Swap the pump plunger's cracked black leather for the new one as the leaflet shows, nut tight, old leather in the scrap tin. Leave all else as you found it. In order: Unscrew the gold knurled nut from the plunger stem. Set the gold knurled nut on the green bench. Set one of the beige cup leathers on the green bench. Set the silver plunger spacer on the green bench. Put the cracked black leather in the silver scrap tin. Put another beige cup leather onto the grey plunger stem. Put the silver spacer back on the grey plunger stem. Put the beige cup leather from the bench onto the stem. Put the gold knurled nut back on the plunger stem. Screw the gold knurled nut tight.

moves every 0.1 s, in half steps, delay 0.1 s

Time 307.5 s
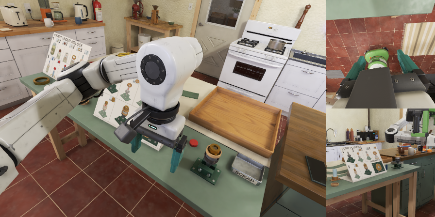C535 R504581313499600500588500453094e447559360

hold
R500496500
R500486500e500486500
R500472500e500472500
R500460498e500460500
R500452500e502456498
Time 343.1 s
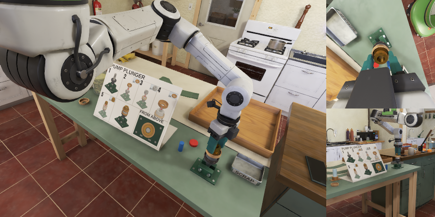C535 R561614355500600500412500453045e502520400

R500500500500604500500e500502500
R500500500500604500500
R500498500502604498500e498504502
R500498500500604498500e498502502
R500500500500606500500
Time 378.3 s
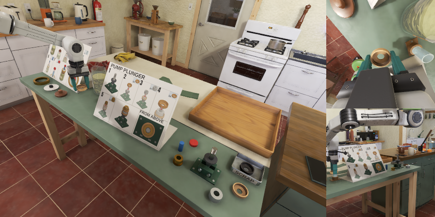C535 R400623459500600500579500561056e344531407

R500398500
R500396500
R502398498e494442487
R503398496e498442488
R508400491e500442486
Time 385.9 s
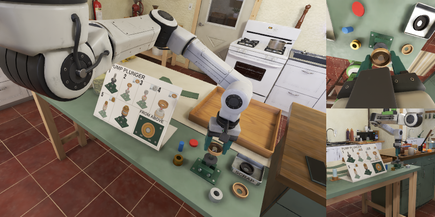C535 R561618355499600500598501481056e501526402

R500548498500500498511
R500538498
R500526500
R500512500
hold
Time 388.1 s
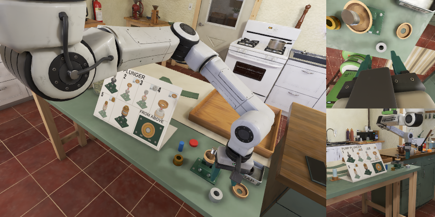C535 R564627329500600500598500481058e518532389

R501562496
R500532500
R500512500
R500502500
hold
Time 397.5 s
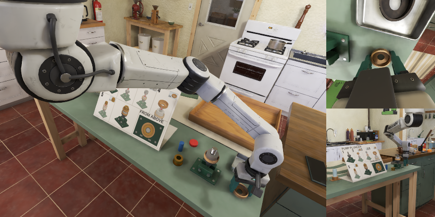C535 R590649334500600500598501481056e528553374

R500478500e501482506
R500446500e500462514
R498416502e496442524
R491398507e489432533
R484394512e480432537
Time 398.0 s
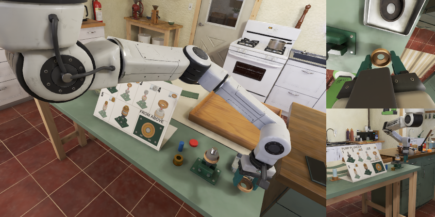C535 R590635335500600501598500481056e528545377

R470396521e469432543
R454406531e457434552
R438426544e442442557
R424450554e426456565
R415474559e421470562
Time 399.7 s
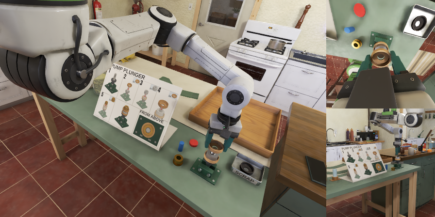C535 R561613355500600500598500481056e500524402

R500524498
R500528500500500500511
R500524500
R500518500
hold
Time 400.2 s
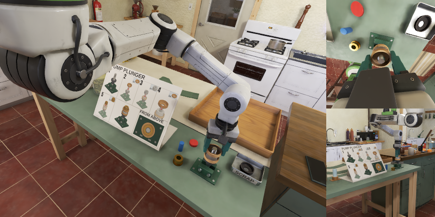C535 R561620355500600500598500481056e501529402

R500502500
hold
hold
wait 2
R498492500e502488498
R498482500
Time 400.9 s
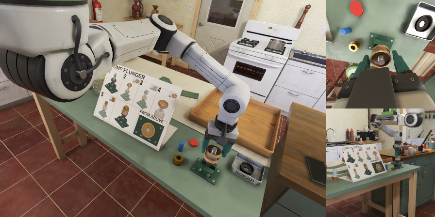C535 R561620355500600500598500481067e501529402

R500470498
R498464500
R483464505
R465472513500500500487
R442484519e450476522
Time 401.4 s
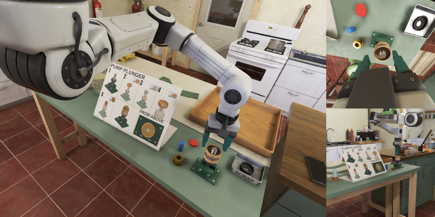C535 R559612356500600500598500481067e499524403

R421496523e433478527
R413512526e426490528
R419528525e433504523
R434552521e453522517
R451572516e470540511
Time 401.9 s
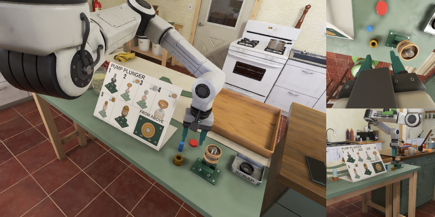C535 R539616363500600500598500481054e482521409

R468584509e489554506
R483584503e500556502
R494568501e506544499
R498548500
R500526500
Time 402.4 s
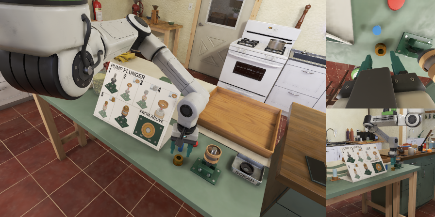C535 R532636364500600500598500481054e479533411

hold
R500502500
hold
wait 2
R500514500
R500530500500500500460
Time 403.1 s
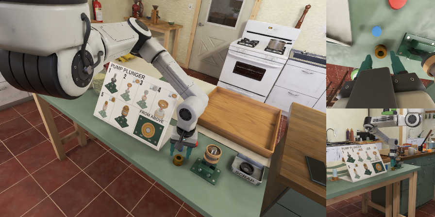C535 R533638364500600500598500481054e479536410

R500536500500500500460
R500530498500500500460
R500518500500500500460
R500506500500500500460
R500502500500500500490
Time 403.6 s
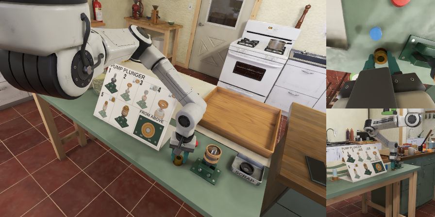C535 R533645364500600500598500481037e480542410

R500502500500500500490
R500502500500500500490
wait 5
R500494500e504488501
R500482500500498500500
R500452498500484500500
R500426500500470500500
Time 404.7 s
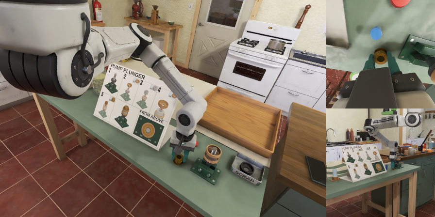C535 R533643364500600500599500483037e480540410

R500412500500464500500e480446509
R502412498500462500500e487446506
R509412497500462500500
R515414494500462500500e496452499
R530420489500464500500e517454493
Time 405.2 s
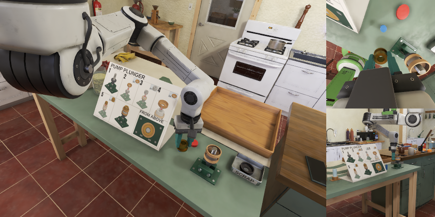C535 R534620364500600500598500518037e476528411

R547432485500464502500e536464488
R564452480498462500500e549480484
R573472476498462500500e562494480
R580486473500464500500
R579498475500464500500
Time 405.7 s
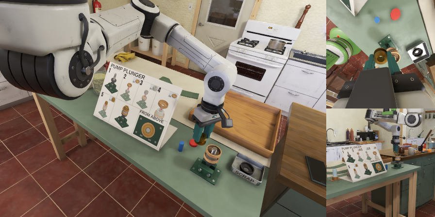C535 R549606359499600499586501551037e486520408

R562512480500468498500
R543516487500476498500
R521512493500488498500
R507504497500496500500
hold
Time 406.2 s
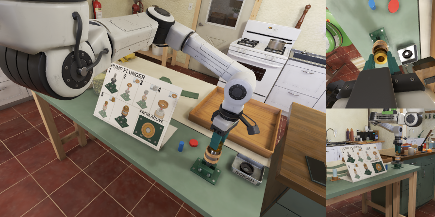C535 R562609355500600500573500568037e499525403

hold
R498504502
R498510502
R500514500e505500497
R500514498e505500497
R500514500
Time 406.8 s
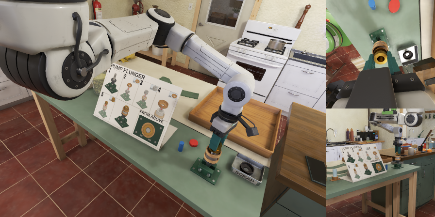C535 R561611355500600499573501568037e499525402

R498512500
R500508500
hold
R500502500502500500500
hold
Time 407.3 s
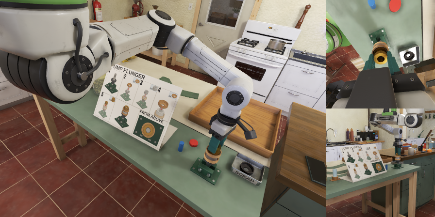C535 R561614355500600499573501568037e500527402

hold
R500502502500546498500
R500502502500592498500e500502500
R500502502502610498500
R500502500502612498500
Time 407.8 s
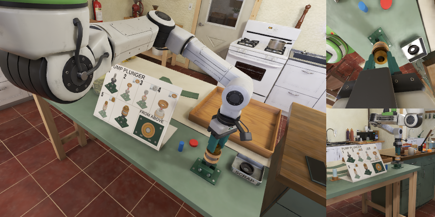C535 R561614355500600499591500541037e500527402

R500502500502612500500e500502500
R500502500500612500500
R500502500500612500500e500500500
R500502500500612500500
R500502500500612498500e500498500
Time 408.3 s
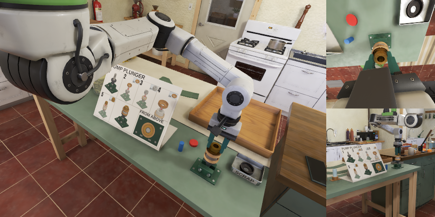C535 R562614355500600500581500442037e500528402

R500502500500612498500
R500502500500612500500
R500500500502612500500e500502500
R500500502502612500500
R500500502500610500500e500496500
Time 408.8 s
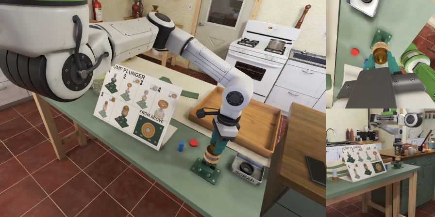C535 R562614355500600500491500400037e500528402

R500500502502610498500
R500500502502612498500
R500500502502612498500e498502500
R500500502502612498500e500496500
R500500502500612498500
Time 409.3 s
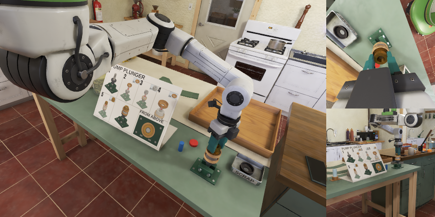C535 R561614355500600500410500457037e499529403

R500500502500612498500e500496500
R500500502502612498500
R500500502502612498500
R500500502500610498500e498500500
R500500502500610500500
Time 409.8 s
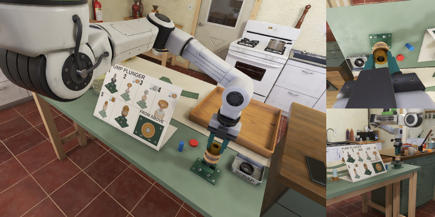C535 R561614355500600500418500557037e499529403

R500500502500612500500e500500500
R500500502500612500500
R500500502500612498500e502498498
R500500502500604498510
R500500502500566500508
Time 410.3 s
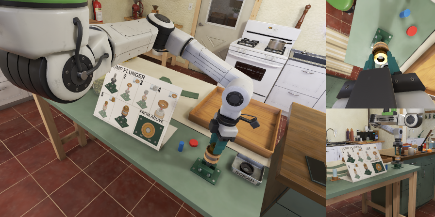C535 R561614355500600500507500600037e499529403

hold
hold
hold
R500500498500500500500
R500500498500492500500
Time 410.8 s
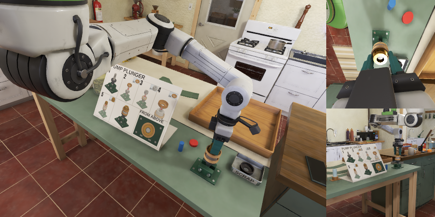C535 R561614355500600500535500594045e499529403

R500500500500454500500e502494498
R500498500500412500500
R500498498500394500500e500498500
R500500498500390500500
R500500500500388500500e500498500
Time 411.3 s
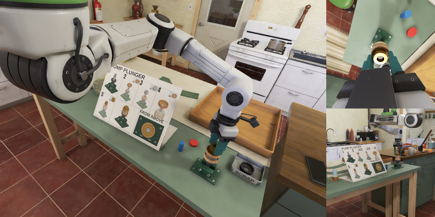C535 R561614355500600500482500598045e499529403

R500500500500388500500
R498498500500388500500e500494500
R498500500500388500500
R500500500500390500500e500498500
R500500500500390500500
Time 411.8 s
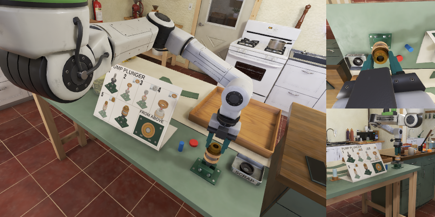C535 R561614355500600500406500534045e499528403

R500498500500388500500e500496500
R500498498498388500500
R500500498500390500500e502500498
R500500500500390500500e502496498
R500498500500388500500
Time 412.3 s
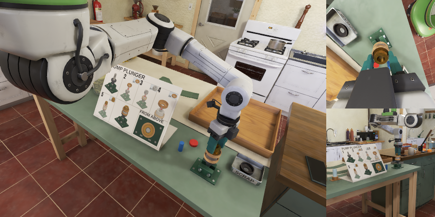C535 R561614355500600500423500437045e499529403

R500498500498388500500e500496500
R500500500498388500500
R500500500500390500500e502496498
R500500500500390500500
R500498498500388500500e502498498
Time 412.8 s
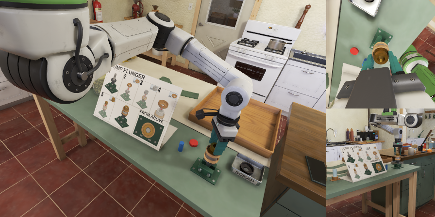C535 R561615355500600500515500401045e499528402

R500498500498388500500
R500500500498390500500e500498500
R498500500500388500500
R500500500500388502500e502496498
R500500500498390500500
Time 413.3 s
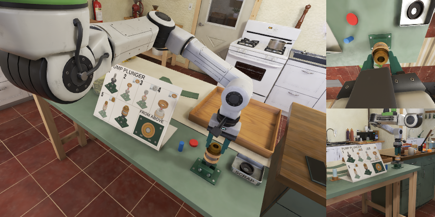C535 R561614355500600500593500463045e500528402

R500498500500390500500e500496500
R498498498500388500500
R500500498500396500460e502498498
R500500500500430500460
R500498500500468500460
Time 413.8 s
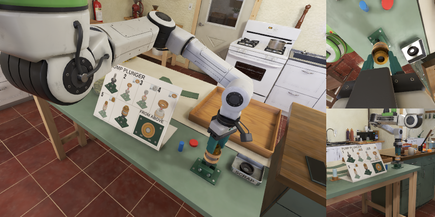C535 R561615355500600500580500560045e500527402

hold
R500500500500498500463
hold
hold
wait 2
R500500500500546500500
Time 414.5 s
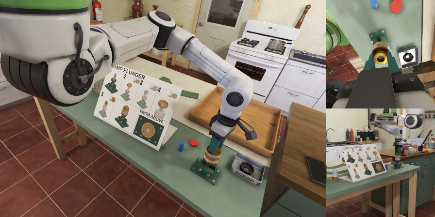C535 R561614355500600500570500571036e500527402

R500500500500594500500e498504502
R500500500500612500500
R500500500500612500500e500498500
R500500500500612500500
R500500500500612500500e500502500
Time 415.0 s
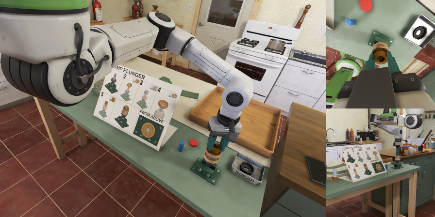C535 R561614355500600500600500493036e500528402

R500500500500612500500
R500500500500612500500e500502500
R500500500500612500500
R500500500500612500500e500498500
R500500500500612498500
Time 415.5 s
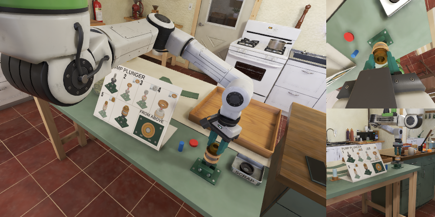C535 R562614355500600500544500410036e499529402

R500500500500612498500e498498502
R500500500500612500500
R500500500500612500500
R500500500500612498500e498502500
R500500502500612498500
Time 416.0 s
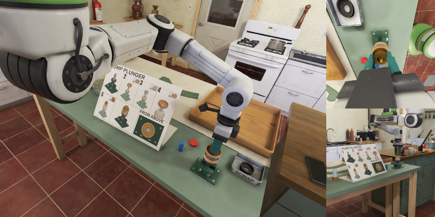C535 R562615355500600500444500417036e499530403

R500500502500612500500e500500500
R500500502500612498500
R500500500500612498500e500496500
R500500502500612498500
R500500502500612498500
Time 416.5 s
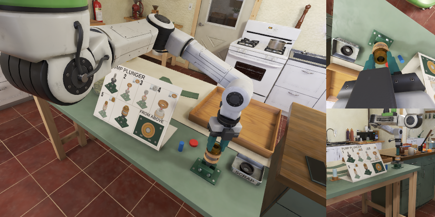C535 R561615355499600499400500507036e499529403

R500500502500612498500e498500502
R500500502500612498500
R502500502500612498500
R502500502500612498500e498500500
R500500502500612498500
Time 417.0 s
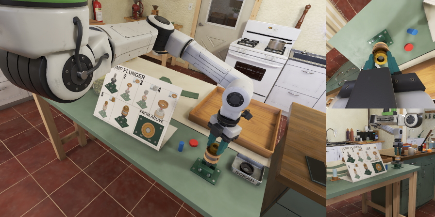C535 R561615355499600500455500590036e499530403

R500500500500612498500e498500502
R500500500500604498510
R502500500500566498509
hold
hold
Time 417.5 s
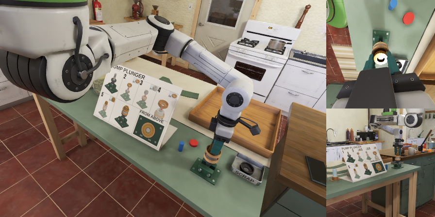C535 R561615355500600500534500594041e499530403

R498498500500492500500
R498498500500454500500e498494500
R500500498498412500500
R500498498498392500500e500496500
R500498500500390500500
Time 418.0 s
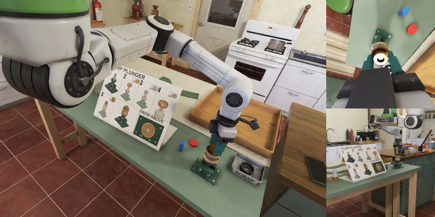C535 R561615355500600500502500600045e499531403

R500502500500390500500e502500498
R500502500500388500500
R500496500500388500500e500498500
R500498500500390500500e502492498
R500500500500390500500
